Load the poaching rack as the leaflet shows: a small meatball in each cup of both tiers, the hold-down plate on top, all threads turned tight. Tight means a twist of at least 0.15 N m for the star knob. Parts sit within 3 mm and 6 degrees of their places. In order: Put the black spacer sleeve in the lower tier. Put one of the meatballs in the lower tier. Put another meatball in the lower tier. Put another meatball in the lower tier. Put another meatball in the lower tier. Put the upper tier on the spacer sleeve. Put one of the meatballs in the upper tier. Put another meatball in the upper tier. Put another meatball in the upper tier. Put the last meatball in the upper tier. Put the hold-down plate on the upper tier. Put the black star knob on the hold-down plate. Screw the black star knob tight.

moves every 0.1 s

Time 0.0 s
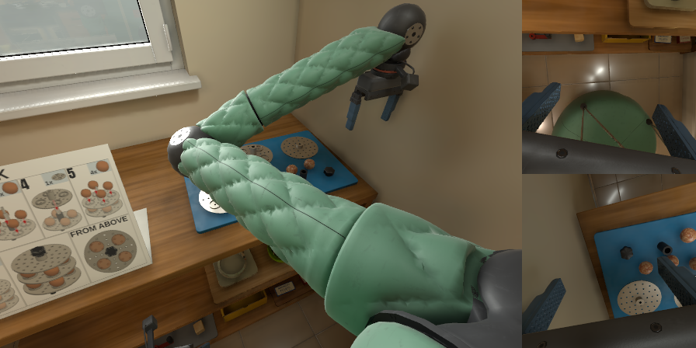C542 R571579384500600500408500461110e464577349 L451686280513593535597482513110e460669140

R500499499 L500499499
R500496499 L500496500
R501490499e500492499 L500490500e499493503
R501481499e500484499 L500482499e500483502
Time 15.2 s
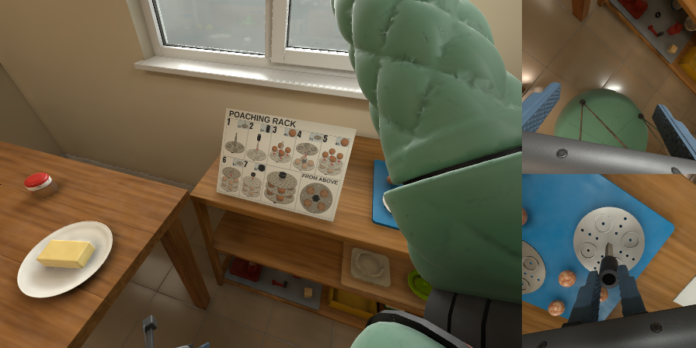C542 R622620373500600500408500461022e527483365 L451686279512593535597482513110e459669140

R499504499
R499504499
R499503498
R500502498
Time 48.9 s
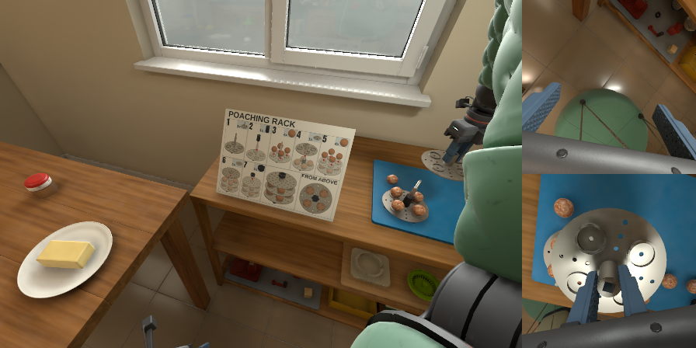C542 R641610382500600501599500517024e573455345 L450687280512593535597482513110e458669140

R452505478
R458508481500499500500
R471509486
R481507490
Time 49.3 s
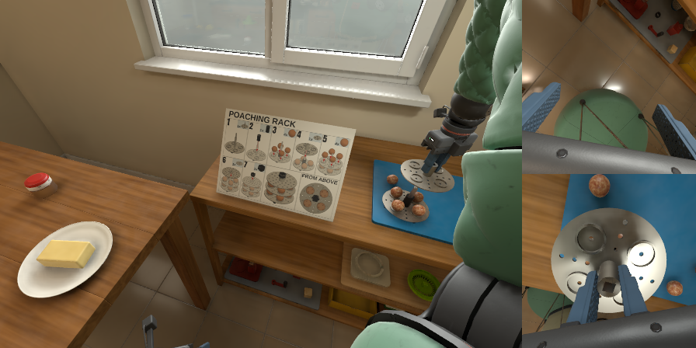C542 R624614375501600501598499518024e568451341 L450686280512593535597482513110e459669140

R491503495
R497499498
hold
R500496499500500500500
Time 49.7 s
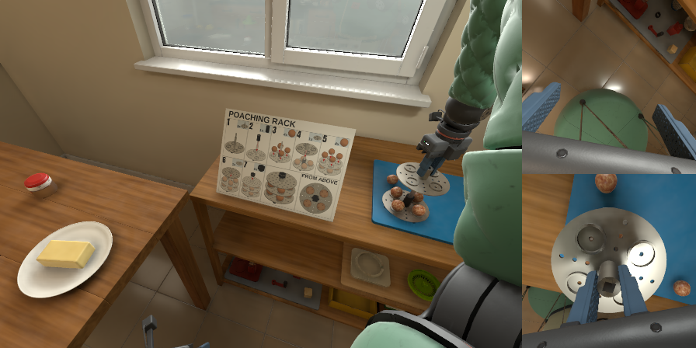C542 R622616374500600500598500518024e568451341 L450686280512593535597482513110e458669140

hold
hold
R500498498
R500500498
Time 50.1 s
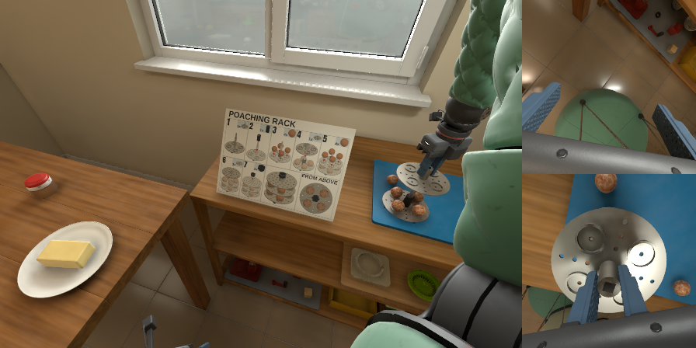C542 R622616374500600500598500518024e568451341 L450687280512593535597482513110e459669140

R499501498
R499502498
R499503498
R500503499
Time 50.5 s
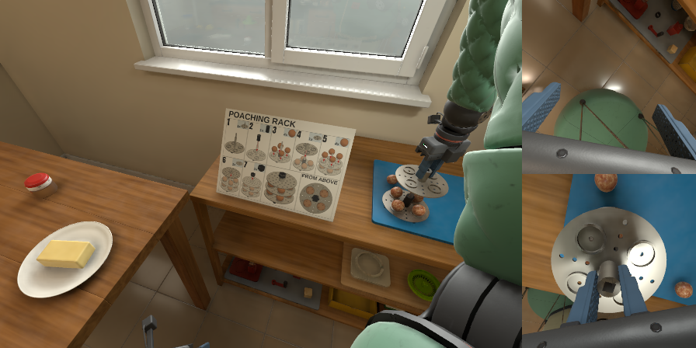C542 R622618373500600500598500518024e569452342 L450686280512593535597482513110e458669140

R500502499
R499502498
R499503498
R499503499
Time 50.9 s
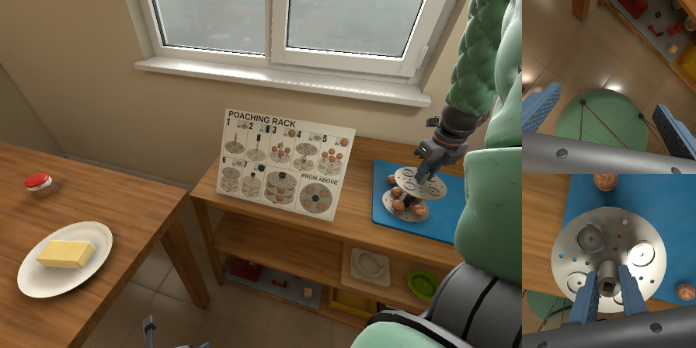C542 R622621373500600500598500518024e571453343 L450686280512593535597482513110e458669140

R500502499
R500502499
R499503499
R499503498
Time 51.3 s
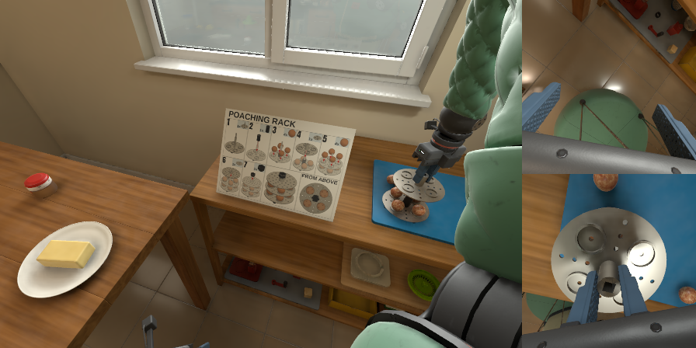C542 R622623374500600500598500518024e573455344 L450686280512593535597482513110e458669140

R500502498
R500502499
R499502499
R499503499
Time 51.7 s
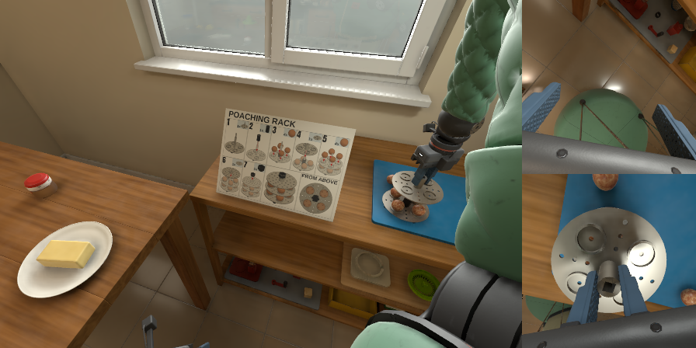C542 R622625373500600500598500518024e575456345 L450686280512593535597482513110e458669140

R499503498
R500502498
R500500498
R499498499
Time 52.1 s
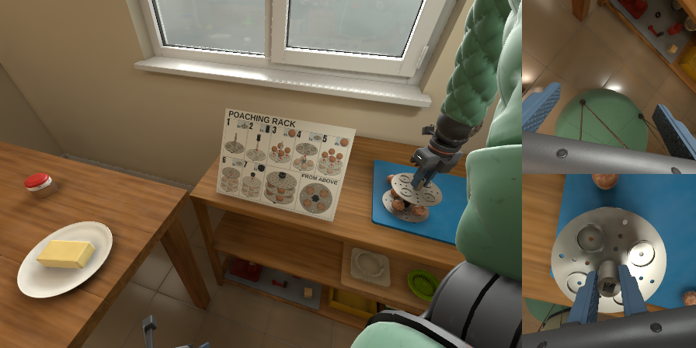C542 R622627373500600500598500518024e577457346 L450686280512593535597482513110e458669140

hold
hold
R500504499
R500511499
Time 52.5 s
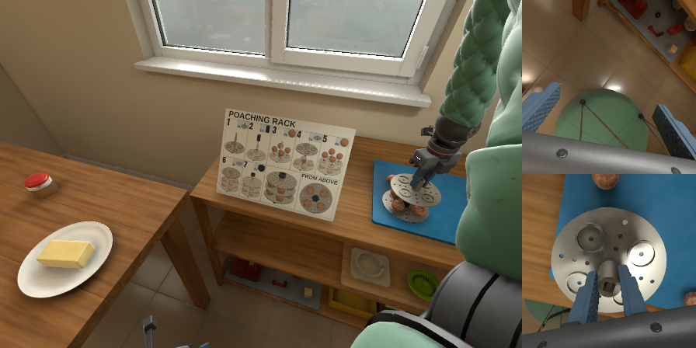C542 R622628374500600500598500518024e577458347 L450687280512593535597482513110e459669140

R500514498
R500512498
R499509498
R499507499500500500514
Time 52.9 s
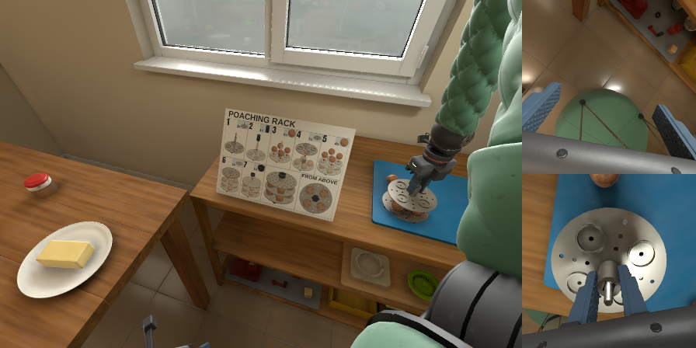C542 R622634373500600500598500518024e582462349 L450686279512593535597482513110e458669140

R499503498
hold
R500498499
hold
hold
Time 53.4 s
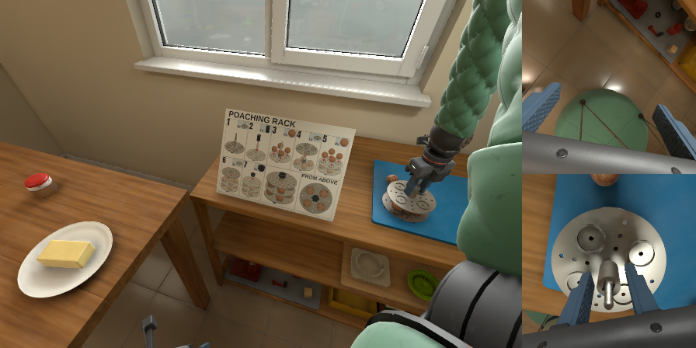C542 R622636374500600500598500518038e583463350 L450687280512593535597482513110e458669140

hold
R500489496
R502482489500499500517
R509487473500497500500
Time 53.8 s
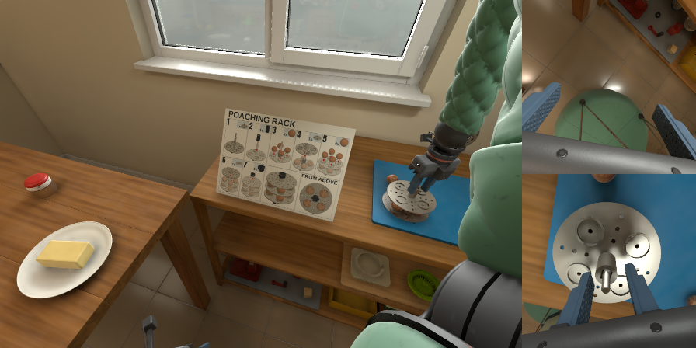C542 R623632370500600500598500519038e582460347 L450687279513593535597482513110e459669139

R520499458500494500500
R535506456500492500500e550502482
R547508463500492500500e550508484
R553509471500492500500
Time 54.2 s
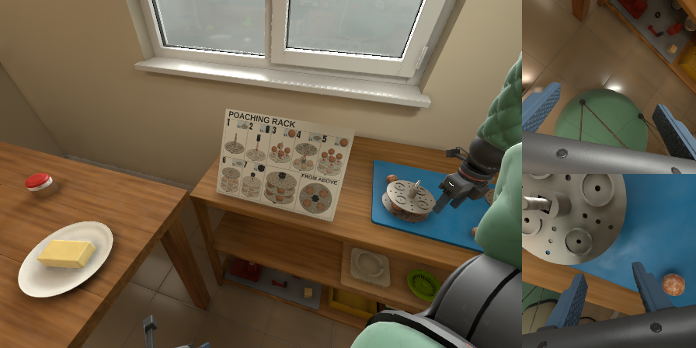C542 R636634356500600500596500528055e602459339 L450687280512593535597482513110e458669140

R554508476500491500500
R553507478500491499500
R548507479500493499500
R535508484500495499500
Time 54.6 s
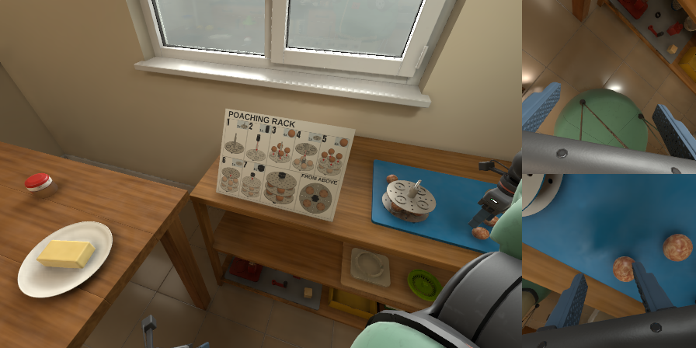C542 R659639346500600500592500540055e620464330 L450687280512593535597482513110e458669140

R522508490500497499500
R510505495
R503500499500499500500
hold
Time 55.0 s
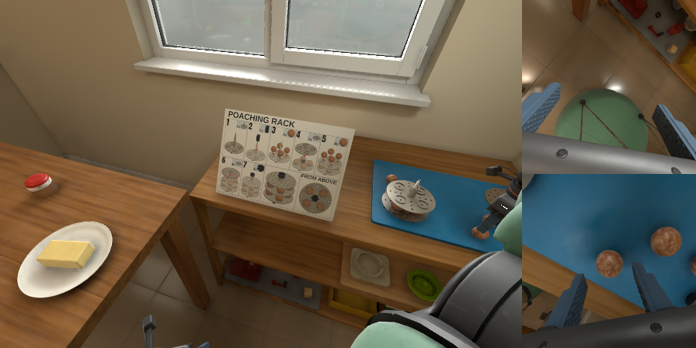C542 R663641344500600500590500543055e625467329 L449687280512593535597482513110e458669140

hold
R500504498
R500511499
R500517499
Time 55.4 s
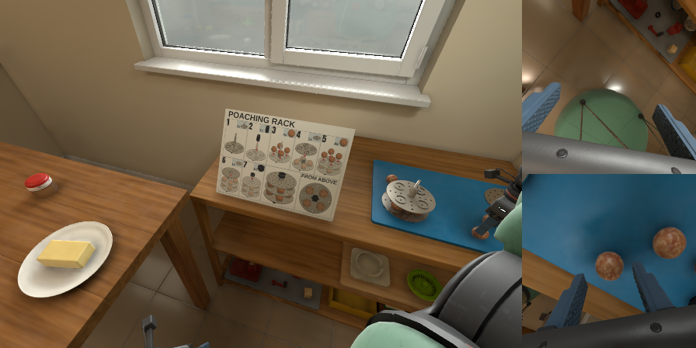C542 R664643344500600500591500543055e627469330 L450687280512593535597482513110e458669140

R500518500500500499500
R499515499
R499510499
R499504499
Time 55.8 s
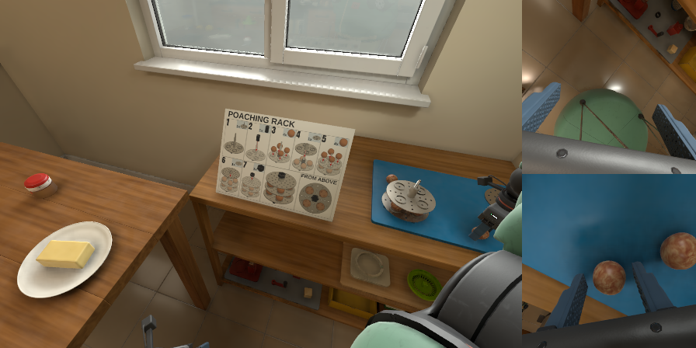C542 R663651344500600500591500543055e630474331 L449687280512593535597482513110e458669140

hold
hold
R500498499500500500478
hold
hold
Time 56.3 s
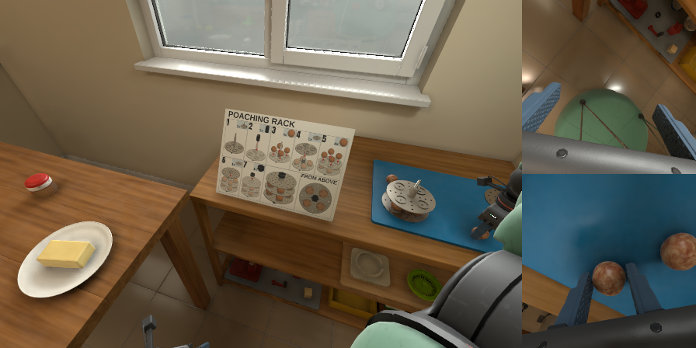C542 R664651345500600500591500542036e631474331 L450687280512593535597482513110e458669140

hold
hold
R499498499500500500497
hold
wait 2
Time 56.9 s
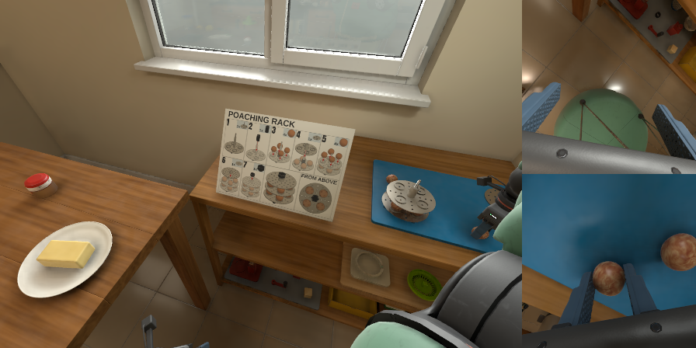C542 R663651345500600500591500542035e630474331 L450687280512593535597482513110e458669140

R499490499
R495481500
R482475507
R469474514500501500500e465483513
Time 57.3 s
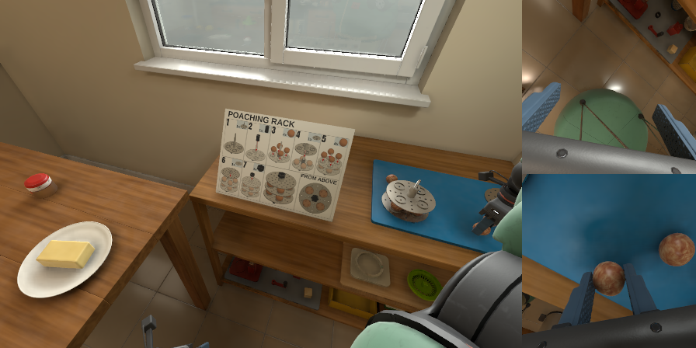C542 R660645346500600500590500543035e625469331 L449687280512593535597482513110e457669140

R459474520e457482517
R456475522500501500500e454482516
R455475522e454483513
R455475521e452484512
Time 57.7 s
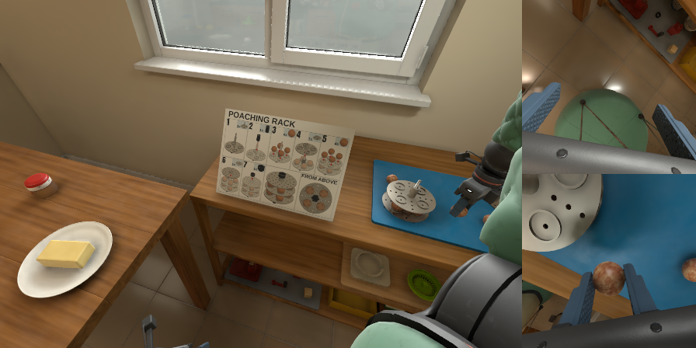C542 R645636354501600500591500541035e606460337 L450687280512593535597482513110e458669140

R459478519e455486510
R463481517501501501500e459490509
R474489512e473496507
R482495508e484499506
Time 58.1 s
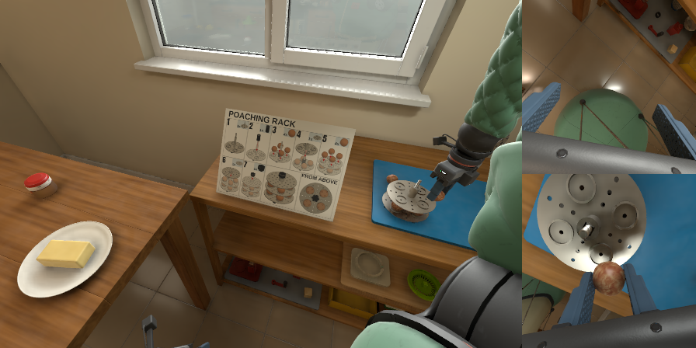C542 R628628363500600500591500540035e590455339 L450686280512593535597482513110e459669140

R491499503500500500500e495502505
hold
hold
hold
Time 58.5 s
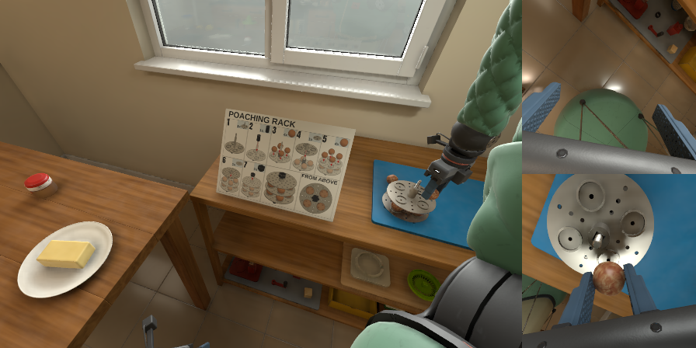C542 R626628364500600500591500540035e588455340 L450687280512593535597482513110e458669140

R499504499
R500511499
R500514498
R500513499
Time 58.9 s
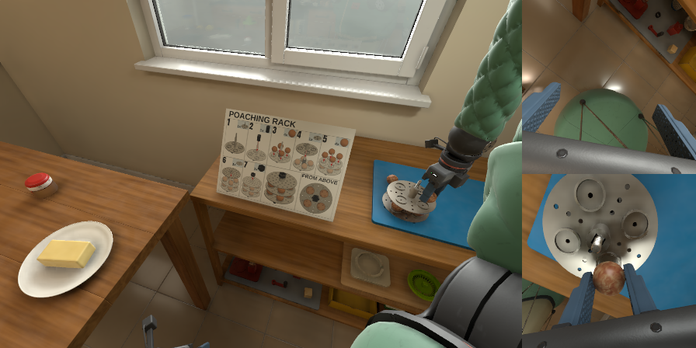C542 R626632364500600500591500540035e592458342 L450687280512593535597482513110e458669140

R500511499
R499508498500500500512
R499504498
hold
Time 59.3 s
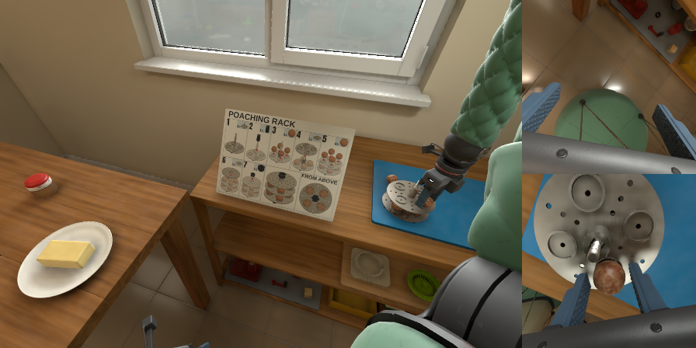C542 R626637363500600500591500540047e595461343 L450687280512593535597482513110e458669140

hold
hold
hold
R501490498
R504483495500500500507
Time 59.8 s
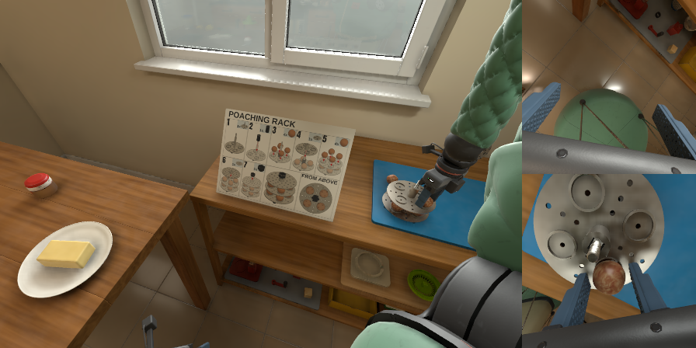C542 R626637363500600500591500541047e594460343 L450687280512593535597482513110e458669140

R515486484
R528496473
R541503474
R549506481
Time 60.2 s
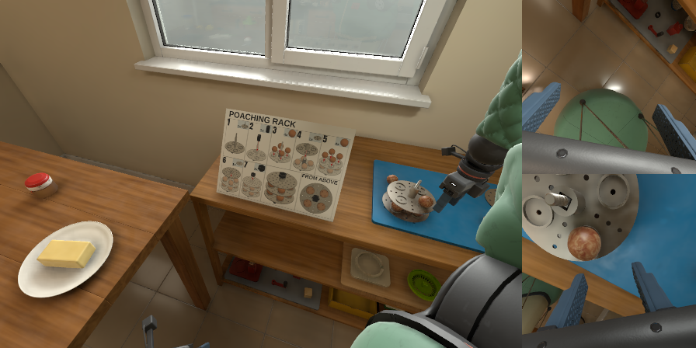C542 R635633356500600500591500540054e604458336 L450687280513593535597482513110e459669140

R553506491
R553505499e524519503
R553505503e522521505
R554505502e524523504
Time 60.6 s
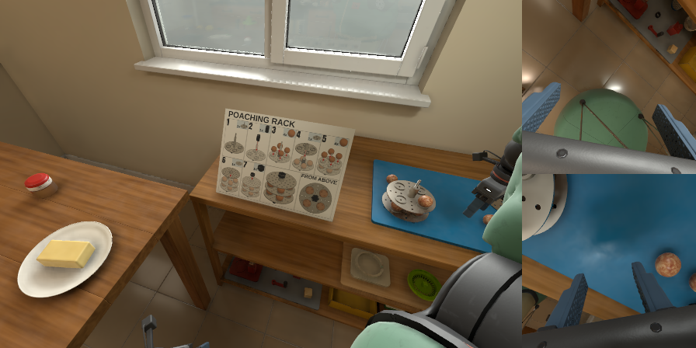C542 R660636354500600500591501540054e615465335 L450686280512593535597482513110e458669140

R549505502e524522503
R543506501e522521504
R531507501e518519504
R519506501e513515503
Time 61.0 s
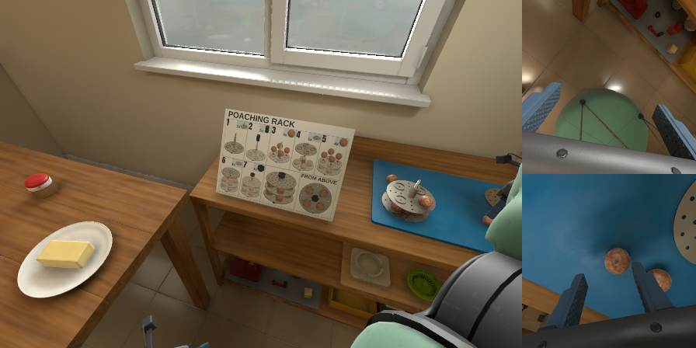C542 R677639355500600500591501540054e624472335 L450687280512593535597482513110e458669140

R507503500e506510503
Re503506503
hold
hold
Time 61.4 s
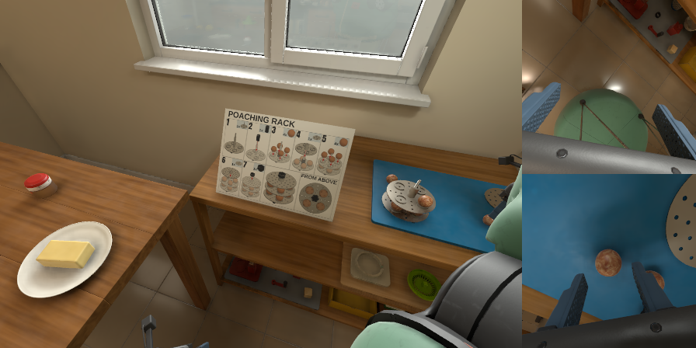C542 R680641355500600500591500541054e625473336 L449687280512593535597482513110e458669140

hold
hold
hold
hold
hold
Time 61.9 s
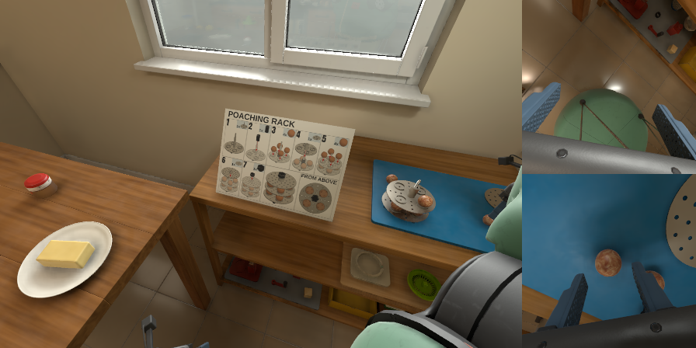C542 R680641355500600500591500541054e625474336 L449687280512593535597482513110e458669140

R499509500
R499519500
R499524499
R500518499
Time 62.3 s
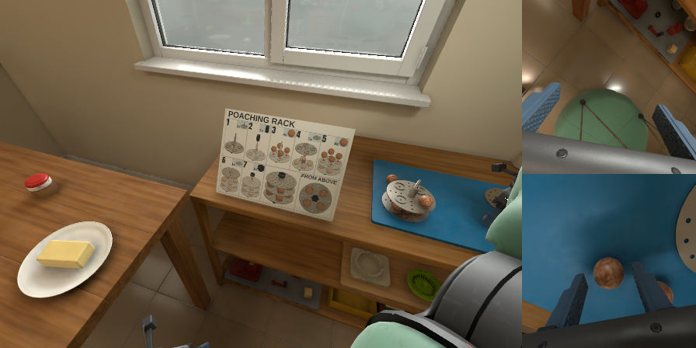C542 R680649356500600499591500540054e628479337 L450687280512593535597482513110e458669140

R499510499
hold
R499498499
R500498499501500500478
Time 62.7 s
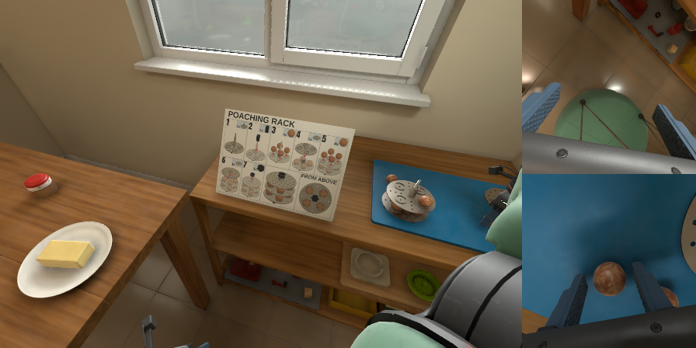C542 R679651356500600500591500541054e630481337 L449687280512593535597482513110e458669140

hold
R500499499500500500500
hold
hold
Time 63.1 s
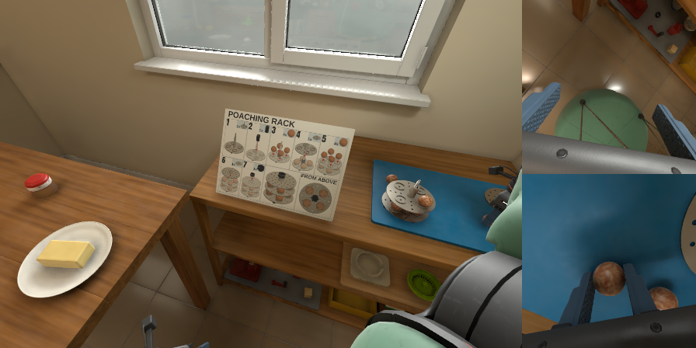C542 R680651356500600500591500541035e630481337 L449687280512593535597482513110e458669140

hold
R498489499
R495479502
R481474512
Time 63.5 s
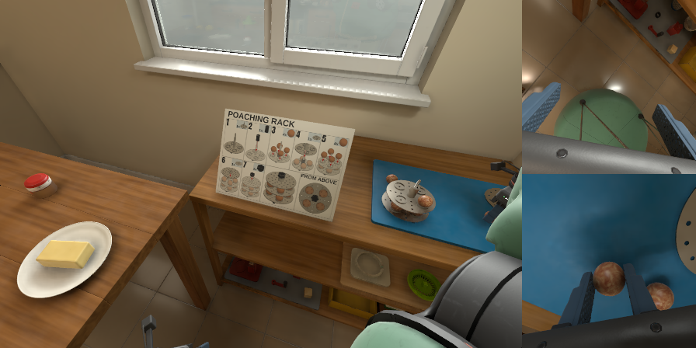C542 R678646357500600500591500540035e628478337 L449686280512593535597482513110e457669140

R466475521
R457477527e458486520
R454477530
R454477530
